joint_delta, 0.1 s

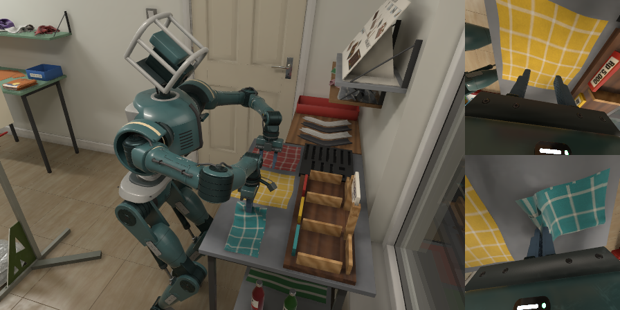R joints 95 25 -110 112 -93 73 -92, 374 -63 833, 0 -2 -100, -2 -100 2, 3. L joints 69 58 -73 120 -95 87 -30, 388 198 875, -1 -16 -99, 100 0 -1, 48. Torso joints 345. Base. Camera 560 -959 1629, -24 82 -52, 96 29 2

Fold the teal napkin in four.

R505567511535503474467502 B500500500
